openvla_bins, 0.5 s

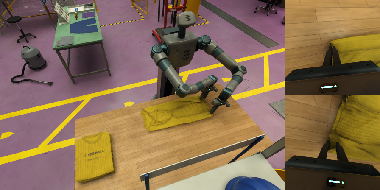R 617 35 1572, -6 68 73, -94 20 -27, 30. L 658 163 1452, -17 70 69, -93 12 -35, 4. Base. Camera 1248, -4 -66 -75

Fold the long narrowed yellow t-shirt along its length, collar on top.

125 129 127 127 126 130 44 128 128 128 128 128 128 10 128 128 128
